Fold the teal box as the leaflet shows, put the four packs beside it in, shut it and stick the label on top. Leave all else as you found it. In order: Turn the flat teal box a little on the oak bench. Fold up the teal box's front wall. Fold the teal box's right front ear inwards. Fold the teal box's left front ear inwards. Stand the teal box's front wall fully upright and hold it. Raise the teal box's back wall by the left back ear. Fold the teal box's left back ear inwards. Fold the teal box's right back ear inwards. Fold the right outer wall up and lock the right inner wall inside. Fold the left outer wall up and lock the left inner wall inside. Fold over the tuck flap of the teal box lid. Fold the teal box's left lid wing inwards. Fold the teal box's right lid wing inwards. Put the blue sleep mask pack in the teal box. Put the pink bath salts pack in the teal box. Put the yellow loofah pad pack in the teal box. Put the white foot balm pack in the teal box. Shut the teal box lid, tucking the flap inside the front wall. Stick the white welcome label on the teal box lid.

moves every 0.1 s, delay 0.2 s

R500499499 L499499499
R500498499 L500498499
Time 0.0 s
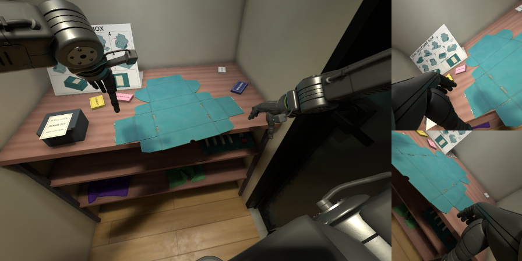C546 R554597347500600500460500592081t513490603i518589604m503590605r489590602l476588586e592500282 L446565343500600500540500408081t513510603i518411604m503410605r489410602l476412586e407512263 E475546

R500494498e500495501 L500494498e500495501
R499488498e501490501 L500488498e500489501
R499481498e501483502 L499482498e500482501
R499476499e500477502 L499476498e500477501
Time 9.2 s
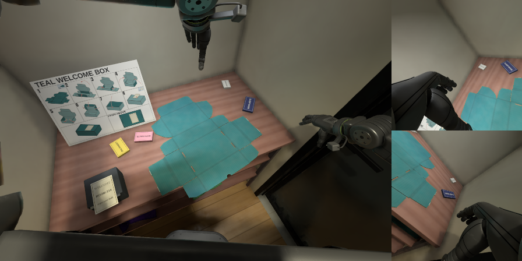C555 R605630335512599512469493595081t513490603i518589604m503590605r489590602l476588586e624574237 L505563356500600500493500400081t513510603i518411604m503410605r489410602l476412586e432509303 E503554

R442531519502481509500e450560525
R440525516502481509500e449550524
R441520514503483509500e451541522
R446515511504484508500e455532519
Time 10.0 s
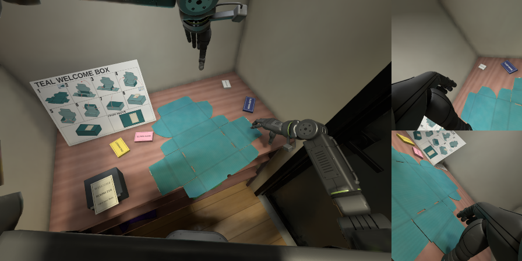C555 R570650349488598516435480574081t513490603i518589604m503590605r489590602l476588586e594612252 L505563356500600500493500400081t513510603i518411604m503410605r489410602l476412586e433509303 E503554

R491500500501498501500
hold
hold
R500499499
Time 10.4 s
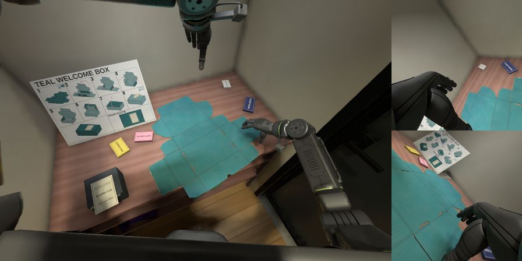C555 R562651350483597517431476569081t513490603i518589604m503590605r489590602l476588586e588615254 L505562356500600500493500400081t513510603i518411604m503410605r489410602l476412586e433509303 E503554

hold
hold
hold
hold
R499498498
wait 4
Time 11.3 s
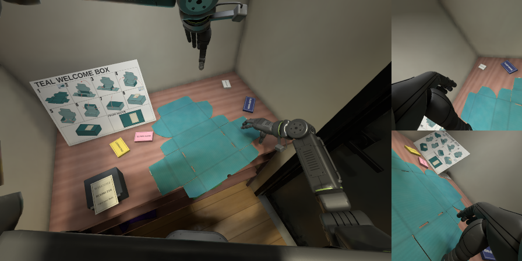C555 R562651350483597517431476569081t513490603i518589604m503590605r489590602l476588586e588615254 L505562356500600500493500400081t513510603i518411604m503410605r489410602l476412586e433509303 E503554

L499501498
L501505498499502500500
L503512496498504500500e499513508
L506519495498507500500e498522513
L508527493497509500500e496530516
L509535491496511499500e495538518
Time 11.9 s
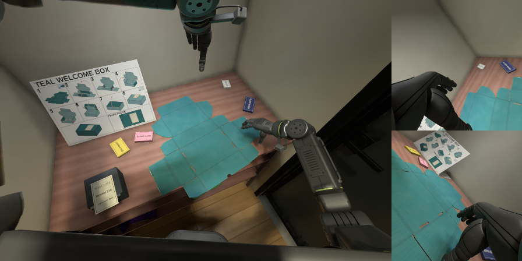C555 R562651350483597517431476569081t513490603i518589604m503590605r489590602l476588586e588615254 L505564356500600499492499400081t513510603i518411604m503410605r489410602l476412586e433511304 E503554

L510541488495512499500e493548519
L511545486496514498500e492558519
L510547485496514496500e489566516
L508549484497514495500e487572511
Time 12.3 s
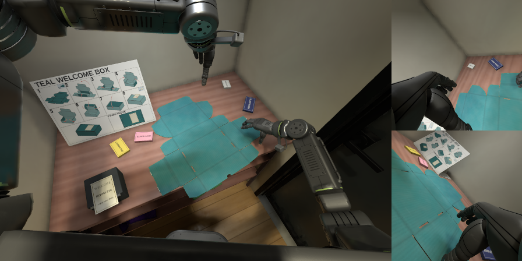C555 R562651350483597517431476569081t513490603i518589604m503590605r489590602l476588586e588615254 L509575353499600494479494402081t513510603i518411604m503410605r489410602l476412586e431523309 E503554

Re500501502 L505550484497512494500e487578505
L501550484498510493500e487581498
R499499499 L495550486499507493500e485584489
L488551487500504494500e483585479
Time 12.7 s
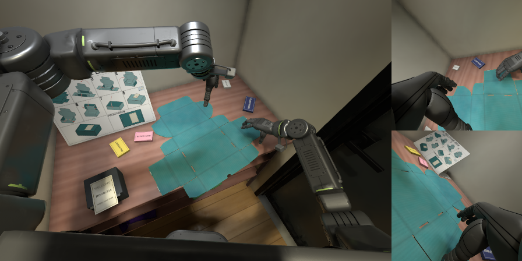C555 R562651350483597517431476569081t513490603i518589604m503590605r489590602l476588586e588615254 L512590348502600490464492407081t513510603i518411604m503410605r489410602l476412586e428546314 E503554

L480552487501501495500e482583470
L472553488501498496500e481579461
L464553487502496499500e481573453
L457553486502493502500e481566447
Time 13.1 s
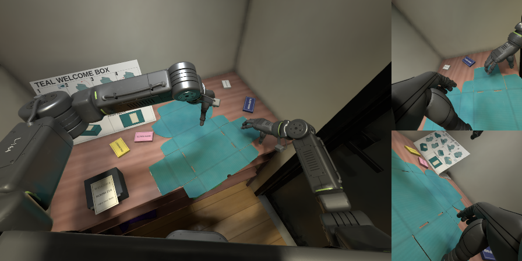C555 R562651350483597517431476569081t513490603i518589604m503590605r489590602l476588586e588615254 L510610343509599489456494410081t513510603i518411604m503410605r489410602l476412586e422575308 E503554

L452552484502492505500e482557443
L447551482502491507500e483548441
L444548480501491509500e484539441
L444544478501491511500e485530443
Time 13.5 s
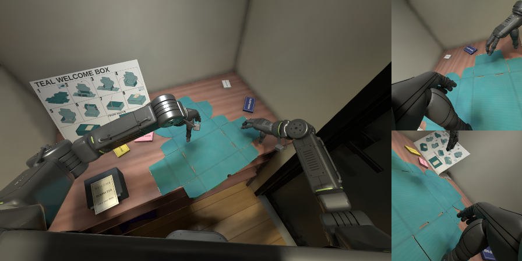C555 R562651350483597517431476569081t513490603i518589604m503590605r489590602l476588586e588615254 L498626340510599491461496408081t513510603i518411604m503410605r489410602l476412586e415599291 E503554

L446538476500492512500e487522447
L450533476500493512500e488516452
L455527477499494511500e490511459
L462521479499495510500e492507466
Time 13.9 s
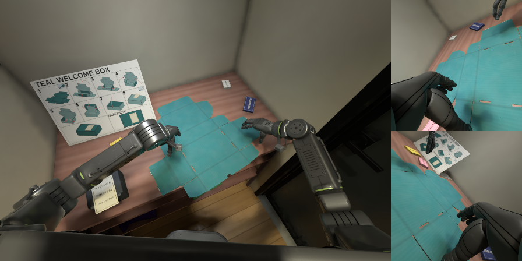C555 R562651350483597517431476569081t513490603i518589604m503590605r489590602l476588586e588615254 L477643333499600494472494404081t513510603i518411604m503410605r489410602l476412586e408610272 E503554

L470515483499496509500e494505475
L479510488e497503483
L488506492500498504500
L495502496500499502500
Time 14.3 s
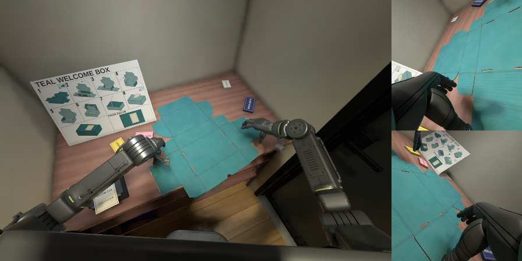C555 R562651350483597517431476569081t513490603i518589604m503590605r489590602l476588586e588615255 L463651327489599493479491403081t513510603i518411604m503410605r489410602l476412586e405613259 E503554

hold
hold
hold
hold
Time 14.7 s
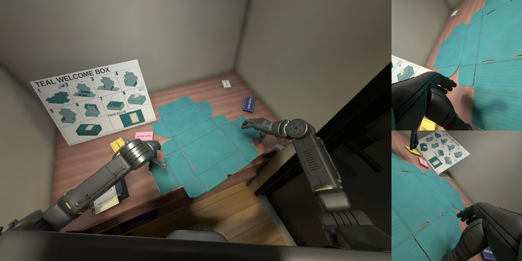C555 R562651350483597517431476569081t513490603i518589604m503590605r489590602l476588586e588615255 L459653325484598492481490402081t513510603i518411604m503410605r489410602l476412586e404614256 E503554

hold
L500499498
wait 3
R504512502 L500512499
R508525504 L500525499
R510535506 L499535499
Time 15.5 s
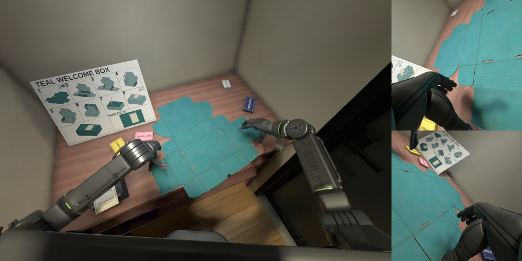C555 R562651350483597517431476569081t513490603i518589604m503590605r489590602l476588586e588615255 L459653325484598492481490402081t513510603i518411604m503410605r489410602l476412586e404614256 E503554

R510536506 L499536499
R507528504 L500528499
R504519501 L500519499
R502513499 L500513498
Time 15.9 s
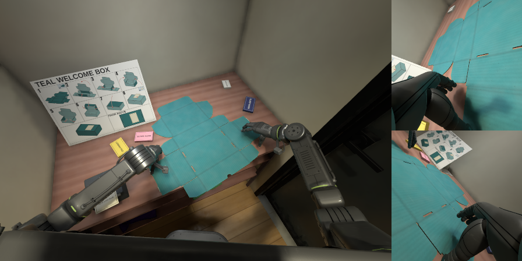C555 R565661352483597517431476569081t513490603i518589604m503590605r489590602l476588586e586615257 L459663325484598492481489402081t513510603i518411604m503410605r489410602l476412586e406615254 E503554

R500511499 L499511498
hold
hold
hold
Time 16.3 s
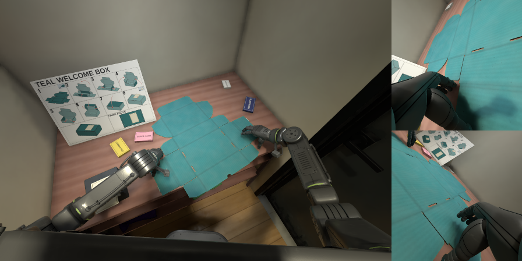C555 R566667353483597517431476569081t513489603i518589604m503590605r489590602l476588586e584615259 L459668325484599493481490402081t513510603i518411604m503411605r489410602l476412586e407616253 E503554

R500504500 L500505500
Rt501500500
Lm501501502
R498503498t501500500 L503504499
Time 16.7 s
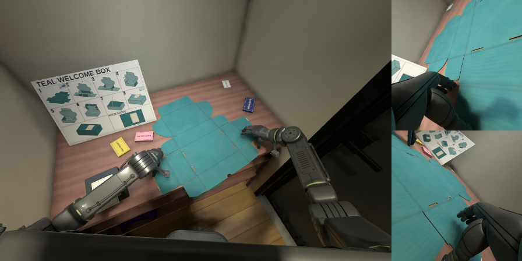C555 R566667353484597516431477569081t512489603i518589604m503590605r489590602l476588586e584615261 L459669326485599495481492402081t513510603i518410604m503410604r489410602l476412586e407616253 E503554

R495500496 L509501498
R495499492501501502500 L511501501497502500500
R498499488502503503500t504501501 L508501506497505500500
R501498481503506503500 L502501513498509500500
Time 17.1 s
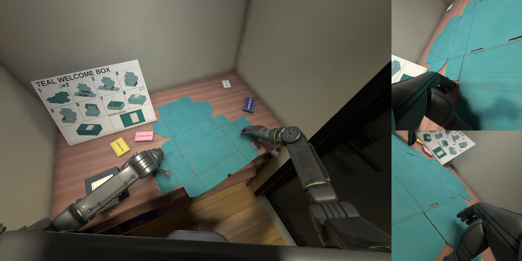C555 R566667353484597516431477569081t511489603i518589604m503590605r489590602l476588586e584615260 L459669326485599495481492402081t513510603i517411604m502410605r489410602l476412586e408617253 E503554

R503498475504508504500t505501501 L498501518498512500500m504498501
R503499470504509504500 L497502523498514500500
R503500467505510505500t505502501 L498502526498515500500i502498499m503494500
R502501465505509505500t505502501 L499502528499515500500m502492500
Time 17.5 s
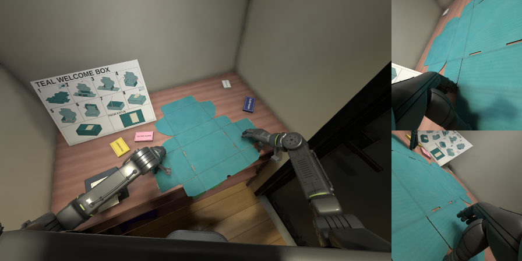C555 R565667348483597519434475571081t510489603i518589604m503590605r489590602l476588586e585618251 L461668328484599495476491403081t513510603i516412605m502415606r489410602l476412586e408616256 E503554

R500500465506509505500t505502501 L500503528499515500500i503497499m501490499
R498499465506508505500t506502501 L502503527499515500500i503496499m500489499
R497498466506508505500 L503503525499515500500
R496498468506507505500 L504503523499514500500i503497499m499490499
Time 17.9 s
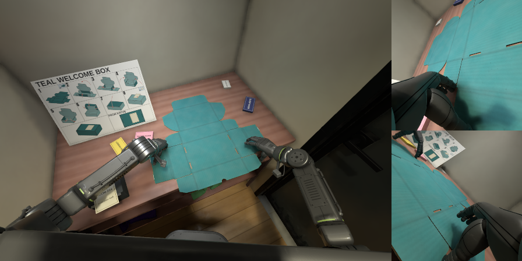C555 R566666336480594528445466576081t512489603i518589604m503590605r489590602l476588586e585620236 L461668339483599498458491410081t513510603i517412604m505415606r489410602l476412586e407613264 E503554

R495498471506507505500 L505503521498513500500m499493498
R495498475506506504500t502502501 L505502518498511500500
R496498481505504503500 L505502515499509500500m499498499
R497498487503503502500 L504502510m499503500
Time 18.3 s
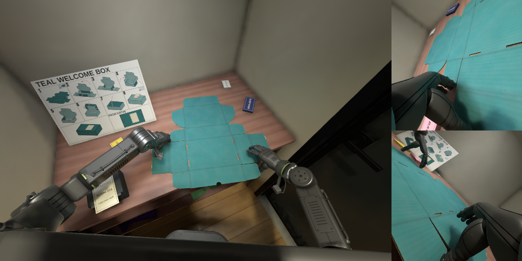C555 R565666327479591535452459578081t514489603i518589604m503590605r489590602l476588586e582621221 L462668346483599500445491417081t513510603i518412604m505408606r489410602l476412586e409611272 E503554

Rt501503501 L503502505499503501500i502495498m499505501
Lm500505501
Rt501503501 L501502500499501501500i501495498
Rt501503501 Li501496499
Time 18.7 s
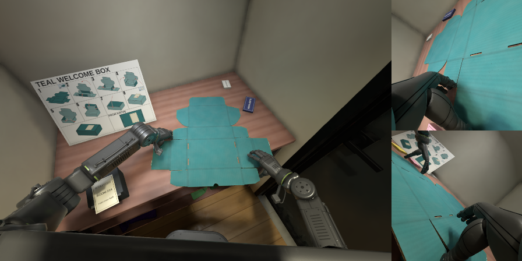C555 R563665321478588541458453578081t514489603i518589604m503590605r489590602l476588586e580620214 L464668351483599502437491423081t513510603i518413605m503407604r489410602l476412586e410610276 E503554

Li501497499m500502500
R500500498t500504501i500498501m500497500r500497500l500498501 L500500499i501498500
R505501488502499501500t500509501i500492501m500492500r500492500l500494503 L500493500i501500500m500502501
R509502477503498502500t500512501i500488501m500488500r500488500l500492504e498495481 L501485501499501500500i501501500
R512502468504497503500t500514501i500488500m500488500r500488500e495494476 L512480499499508499500m500500501
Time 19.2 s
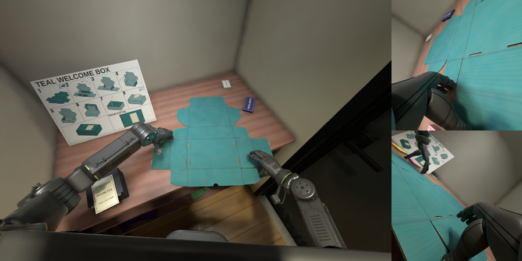C555 R563665320478588541458453578081t513490603i518589604m503589605r489589602l476587586e580620214 L464668351483599502437490423081t513511603i518413605m503410605r489410602l476412586e410610276 E503554

R510502465504497503500t500513500i500489500m500488500r500488500l501494503 L526480496498516498500i500499500m500499500
R501503467504496503500t500512500i500489500m500488500r500488500l501491502 L539487494498521497500i499497500
R489505472504496503500t500511500i500494500m500497500r500494500l500491502 L546494494497523496500
R477506480504496503500t500501500i500499500m500499500r500499500l500497501 L548499495497524496500
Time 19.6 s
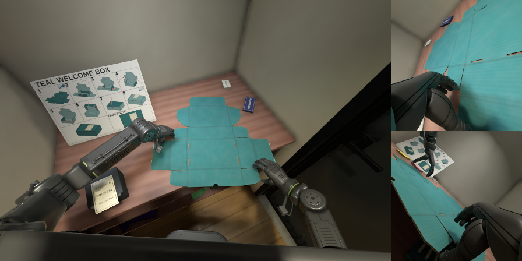C555 R566666311474586544457449574056t513505605i518573605m503574605r490574602l477579590e578618206 L467663350484599502431490429081t513511603i519413605m503411606r489410602l476412586e410608277 E503554

R469506486504497503500t500501500i500498500m500499500r500498500l499499499 L549500495497524495500
R465506490504497503500t501517497i500489499m500493499r500498500l500499498 L549500494498524495500
R465506492504497503500t500501500i500498500m500498500l500503499 L549500493498523495500
R465506493504496503500m500499500l500496499e484503497 L549499494498523495500
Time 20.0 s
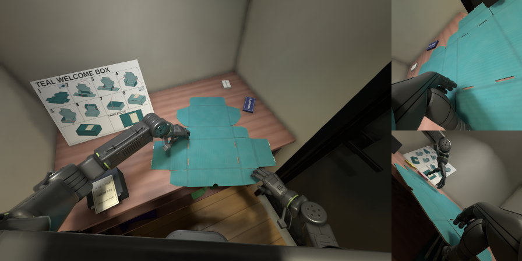C555 R560668303469583547455444570044t513512605i518568606m503569605r490568602l477570593e572618201 L484662349489599502413491451081t513511603i518412605m503410606r489410602l476412586e418608284 E503554

R464505493504496503500l500499499e491501498 L549501494498523496500
R464505493504496503500l500498499e495500498 L545508494498524496500
R466505494504497502500e498500500 L539514495498522496500
R474504501503498502500e499503505 L525515496499516497500
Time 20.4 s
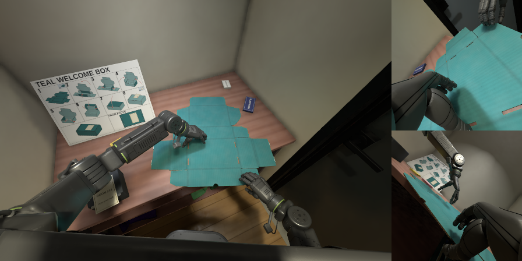C555 R548669301465579550455439565038t513515605i518565606m503566605r490566602l477567592e566619200 L501662346494600501403495478081t513511603i518413605m503410606r489410602l476412586e429607290 E503554

R482502509 L512514497
R490500515 L501513499
R495498518 L496513499
R498491514499501499500 L495510499
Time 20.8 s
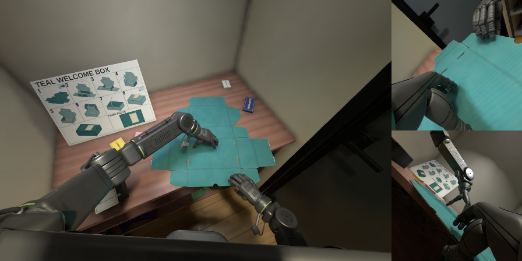C555 R538671302462577551454436562040t513513605i518565606m503566605r490566602l477568592e565620201 L511667345498600500400498499081t513511603i518413605m503410606r489410602l476412586e441606293 E503554

R498483511498502498500
R497478508495503496500 Lm500503501
R496475509492503494500t499501500 Lm500504502
R495474513491503493500 Li500498499m500505502
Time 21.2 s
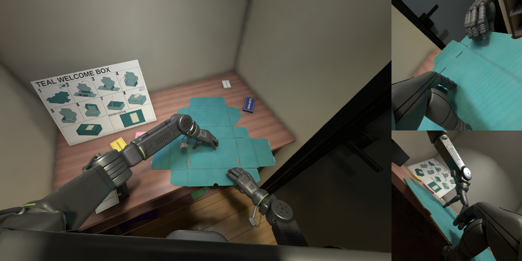C555 R537669308463578551454437563041t513512605i518565606m503566605r490566602l477568592e567621205 L511669346500600501400500499081t513511603i518412605m504407604r489410602l476412586e442607294 E503554

R494473517491504493500t499505500
R494475522490505493500t499508500 Lm499506502
R495478527489506493500t499510499 Li500497499m499506503
R496484531488507493500t500512499e467517528
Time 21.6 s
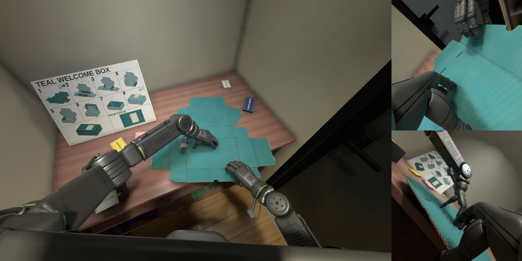C554 R535662310469584545452446569047t513506605i518565606m503566605r490566602l477568592e576619207 L511669346501600501400501499081t513511603i518412605m504408604r489410602l476412586e441607294 E503554

R497488534488507493500t501512499e478514537 Li501496498m500506503
R498494536490507494500t501512500e489511540 Lt501499500i500498499m500507503
R499498536493506496500t501513499e496508539 Li501500500
R499505534496506497500t501513499e501505536 Lt501499501i500499500m500508503
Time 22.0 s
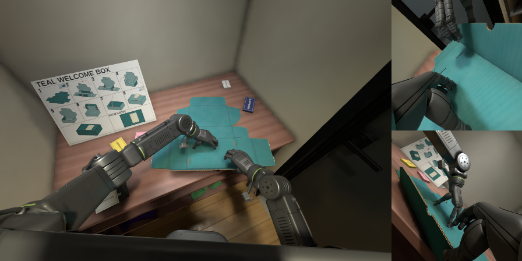C554 R535655320480592534454461579045t511508604i518565606m503566605r490566602l477568592e566625215 L511669346501600501400501499081t512511603i518411604m503408604r489410602l476412586e441607294 E503554

R499510532497505498500t502512499e502503532
R499514529497505499500e498502528 Lm500508503
R498517525498505499500e497501524 Lt500499500m500508503
R498514517e498500516 Lm500509503
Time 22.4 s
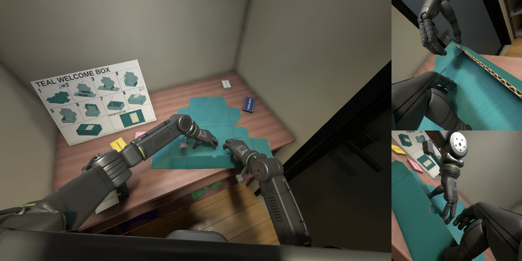C555 R535655331486595529458468585041t512512604i518565606m503566605r490566602l477568592e566627228 L511669346501600501400501499081t513511603i518411604m503409605r489410602l476412586e441607294 E503554

R499509509499502500500 Lt500501500
Rt500512499 Lm501510502
R500507504 Lm502510502
R504502495498498499500t500513499e512498497
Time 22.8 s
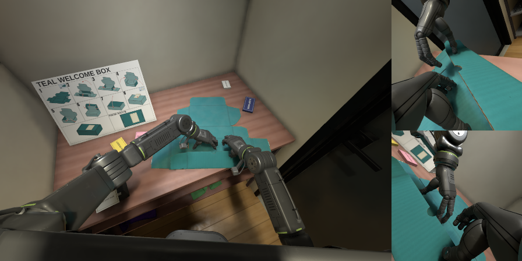C554 R535658338489596527462471588042t513511604i518565606m503566605r490566602l477568592e566627235 L511669346501600502400501499081t513510603i518411604m502408605r489410602l476412586e441607294 E503554

R509497485495497498500t499513499e520496492 Lm503510502
R514495475493497497500 Lt500499500m502511502
R518497469492498497500
R524504466492499496500t497502500
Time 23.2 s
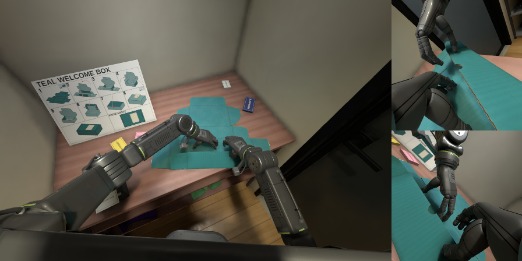C554 R536658336489596525462473588038t515515604i518565606m503566605r490566602l477568592e569626233 L511669346501600501400501499081t513511603i518411604m503409605r489410602l476412586e441607294 E503554

R530509469492499496500t497498500
R535510480493499497500t496492501i500503500m500502500r500502500l500503500 Lm500512503
R536507491494500498500t497490501
R526504498t498490501i500502500r500502500
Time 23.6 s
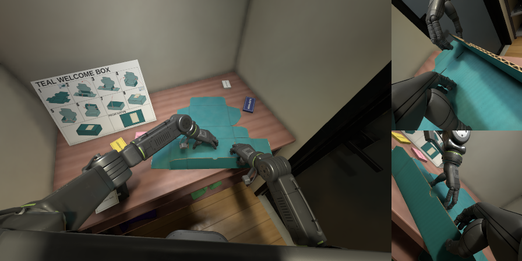C555 R544658324493599515459483590030t514524604i518565606m503566605r490566602l477568592e576624226 L511669346501600501400501499081t513511603i518411604m504409605r489410602l476412586e441607293 E503554

R513501500498500499500t500493500
Rt501496500 Lm500512502
hold
hold
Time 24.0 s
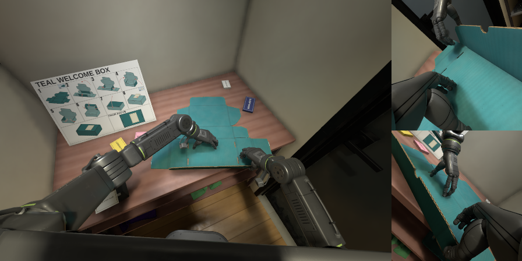C555 R553660321495599510459488590043t511512605i518568606m503568605r490568602l477570592e582621224 L511669346501600501400501499081t513511603i518411604m504410605r489410602l476412586e441607293 E503554

Lm500512503
hold
R499501500
hold
Lm500513503
hold
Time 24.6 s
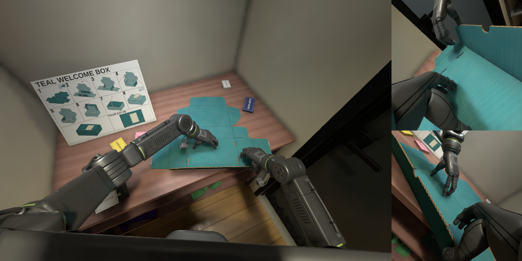C555 R553660321495599510458489590045t512511605i518568606m503568605r490568602l477570592e583621225 L511669346501600501400501499081t513511603i518411604m504410605r489410602l476412586e441607293 E503554

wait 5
R512501502499500499500 Lm500513502
R522501505498499499500t500497500i500503500m500503500r500503500l500502500
R519499514497494498500
R507496523497489499500l500502500
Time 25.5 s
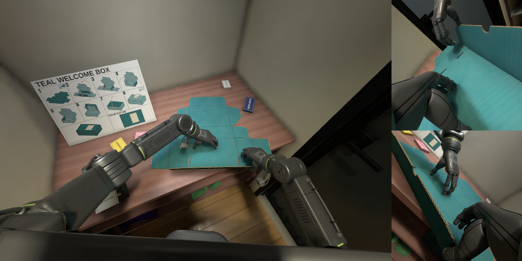C555 R555660321496599509458490590045t513511605i518568606m503568605r490568602l477571592e583621225 L511669346502600501400502499081t513510603i518411604m503410605r489410602l476412586e441607293 E503554

R494494528498485498500t500497500i500503500m500503500r500503500l500503500
R486494528498484498500t499497500m500503500r500503500l500503500
R478495526498484498500t499495500i500504500m500505500r500504500
R472495523498484499500t499496500r500503500l500502499e490500538
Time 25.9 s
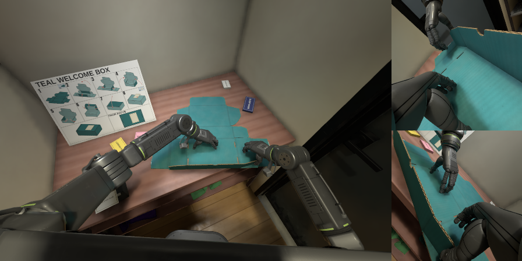C555 R557659329496600506447493584054t513506605i518572606m503572605r489572602l477575592e589618234 L511669346501600501400501499081t513510603i518411604m503410605r489410602l476412586e441607293 E503554

R466496517498483499500m500502500e486501534
R463497510499484499500
R461499503499488498500l501500500
R462501497499493498500t501502500l501499501
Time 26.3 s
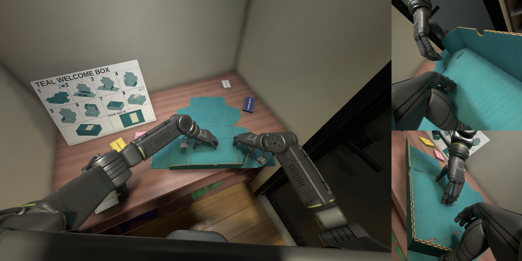C555 R550658335497600503433496574062t512500604i518575606m503576605r489576602l477576591e587618247 L511669346501600501400501499081t513510603i518411604m504411605r489410602l476412586e441607293 E503554

R466503491
R470504486499499499500t501503500l499501500
R476505482499499499500
R481506480499500499500t502504500
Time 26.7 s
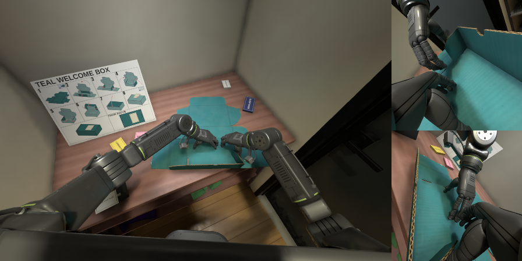C555 R536658335499600501425498566063t512500604i518575606m503576605r489576602l477576591e582619252 L511669345501600501400502499081t513510603i518411604m503410605r489410602l476412586e441607293 E503554

R486506480
R490505481t502504500
R494504485t502503500 Lm500513503
R497502490
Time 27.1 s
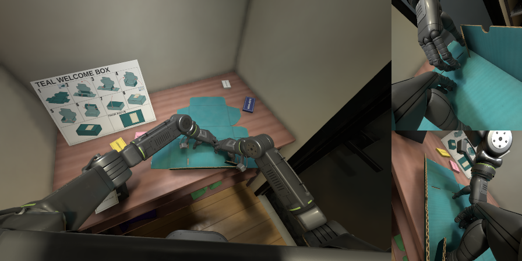C555 R530660329500600500425500566060t512503604i518575606m503576605r489576602l476578591e579621248 L511669345501600501400502499081t513510603i518411604m503410605r489410602l476412586e441607293 E503554

Lm500513503
hold
Rt502499501
R500499502
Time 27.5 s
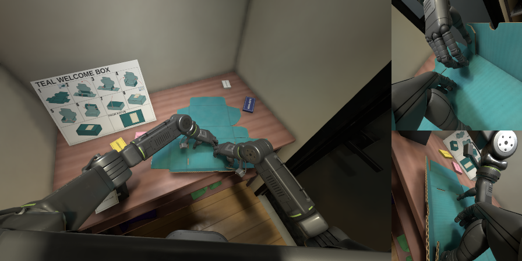C555 R529661325500600500425500566058t512505604i518575606m503576605r489576602l476578591e579622245 L511669346502600501400502499081t513510603i518411604m503410605r489410602l476412586e441607293 E503554

R504497512
R510494524t501498500
R519492529500500501500
R526492528501500501500 L497506499
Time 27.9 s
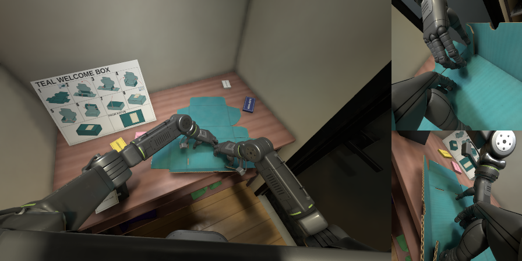C555 R530660328500600500425500566058t514504605i518575606m503576605r489576602l476578591e580621246 L511669346502600501400502499081t513510603i518411604m503410605r489410602l476412586e441607293 E503554

R530493520502500502500t499499500 L497498498m500514502
R528496513t499496500i500504500m500503500r500504500l500503499 L495489498499498504500t500492501i500505501m500510501r500503500l500502501
R512504509501499500500t499493500i500508500m500508500r500508500l500506497 L487482497499492502500t500490501i500511501m500510499r500508500l500506503
R495511508500497499500m500507500 L479477495500486500500t500491501i500512501m500507499r500512500l500508504
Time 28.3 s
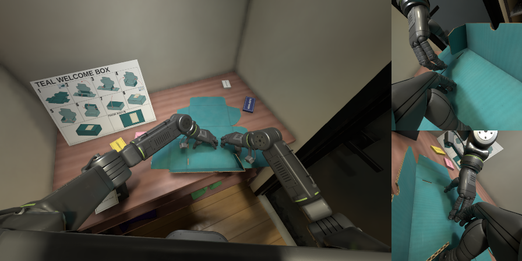C555 R537658335499600501425499566060t514503605i518575606m503576605r489576602l476578591e582619252 L511668345501600501400501499081t513510603i518411604m503411606r489410602l476412586e441607293 E503554

R481515508499496498500 L475475492501481499500t500493500i500505500m500503499r500510500e460501487
R477517509498496497500t500499500 L475473490501479499500t500496501m500500499r500505500l501505502
R476518509498496497500 L481472488501479498500t500480500i500508501m500504500r500502500
R479518509499497497500 L485470487501479498500t500499500i500502500m500501500l500502501
